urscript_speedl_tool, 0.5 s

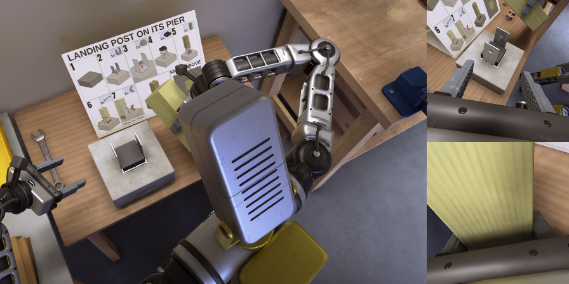R -21 961 529, -41 90 -12, 44 31 84, 70. L -280 873 325, 54 57 62, 76 0 -65, 71. Base. Camera 1914, 7 90 43, 100 -7 0

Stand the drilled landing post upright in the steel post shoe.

speedl(in_tool([0.071, -0.088, -0.051, 0.28, 0.40, -0.50]), a=5) # right
rq_move(117) # right
speedl(in_tool([0.000, 0.000, 0.000, 0.00, 0.00, 0.00]), a=5) # left
rq_move(91) # left
set_base([0.000, 0.000, 0.000])
